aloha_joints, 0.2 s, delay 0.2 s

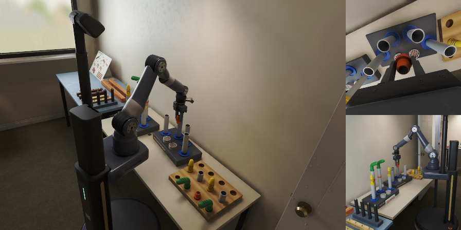R joints 3 41 84 0 55 16, 532 -28 271, -1 -1 -100, -32 -95 1, 42. Torso joints 585. Base. Camera -616 -822 1085, 70 52 -49, 63 -77 8
[0.057, 0.719, 1.467, -0.007, 0.965, 0.276, 0.38, 0.585, 0.000, 0.000, 0.000]

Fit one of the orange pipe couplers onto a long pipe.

[0.009, 0.828, 1.228, 0.000, 1.090, 0.335, 0.30, 0.585, 0.000, 0.000, 0.000]
